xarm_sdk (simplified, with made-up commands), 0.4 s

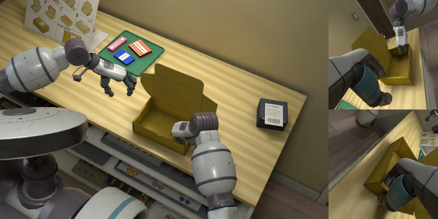R 681 -102 858, 35 -19 -92, 0 98 -20, 4, tips 22 42 152, 29 67 151, 7 67 152. L 656 213 1006, 8 -12 -99, -52 84 -15, 53, tips 22 -21 154, 30 -94 154, 6 -94 155. Base. Camera -182 -436 2206, 55 29 -78, 50 -87 3
right.set_servo_cartesian([681.2, -101.9, 858.0, -167.6, 19.8, -175.8])
right.set_gripper_position(27)
right.move_thumb(21.8, 42.5, 151.8)
right.move_index(28.8, 66.7, 151.4)
right.move_middle(6.5, 66.6, 151.8)
left.set_servo_cartesian([655.5, 213.0, 1005.8, -171.5, 0.4, -148.0])
left.set_gripper_position(376)
left.move_thumb(21.7, -21.2, 153.7)
left.move_index(29.5, -94.1, 154.4)
left.move_middle(6.1, -94.3, 154.6)
base.move(0.0, 0.0, 0.0)

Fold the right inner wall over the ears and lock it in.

right.set_servo_cartesian([704.1, -110.7, 853.0, -167.3, 19.4, -175.7])
right.set_gripper_position(0)
right.move_thumb(25.5, 70.5, 140.8)
right.move_index(29.0, 54.6, 145.9)
right.move_middle(6.3, 60.3, 149.0)
left.set_servo_cartesian([666.6, 239.1, 1015.3, -169.9, -0.3, -143.2])
left.move_thumb(22.3, -20.9, 153.6)
left.move_index(29.5, -93.9, 154.4)
left.move_middle(5.7, -94.6, 154.6)
base.move(-0.1, 0.0, 0.0)
